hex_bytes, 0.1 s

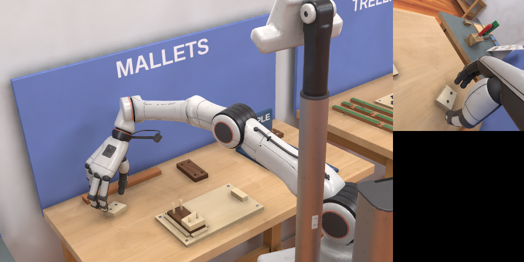R -329 919 1380, -13 99 8, -51 0 -86, 75, tips 21 18 177, 34 114 178, 9 114 178, -14 57 94, -30 55 85. Base. Camera 973, -3 45 89, 100 6 0

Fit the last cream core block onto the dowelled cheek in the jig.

80B80C83280080080073B800800800800800800800800800800800800800800800800800800
